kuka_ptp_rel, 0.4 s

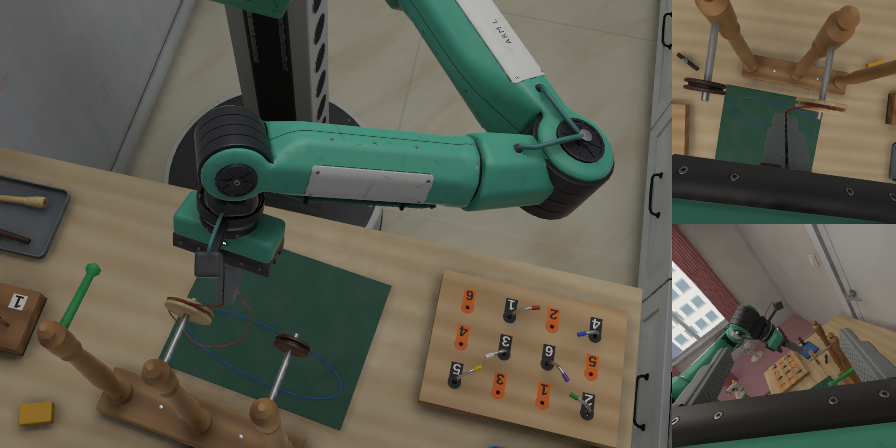R joints 55 20 -5 110 -87 80 8, 570 -122 586, 23 97 -9, 89 -25 -38, 110. L joints 84 49 -68 116 -106 97 61, 583 223 356, 37 -1 -93, -2 -100 0, 0. Torso joints 701. Camera 825 434 1189, -40 -13 -91, -31 95 0

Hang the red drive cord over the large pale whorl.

L: PTP_REL {A1 -2.83, A2 1.70, A3 -0.95, A4 0.56, A5 -2.44, A6 -2.72, A7 -0.93}
L: GRIP(0.0)
